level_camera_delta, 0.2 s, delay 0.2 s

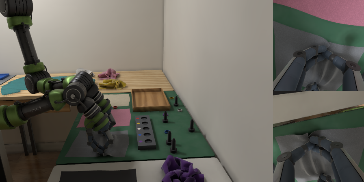R -155 493 752, -2 100 -1, -100 -2 6, 0, tips 0 -16 141, 12 -11 141, -12 -10 141. L -162 493 888, -3 100 0, 99 3 14, 0, tips 0 17 141, 12 9 142, -12 9 142. Base. Camera 509, -1 33 94, 100 2 0

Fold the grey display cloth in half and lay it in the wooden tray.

R500493500500500499500t500514494i500491493m500491494 L500493500500500500500t500483493i500511493m500510493 B500500500
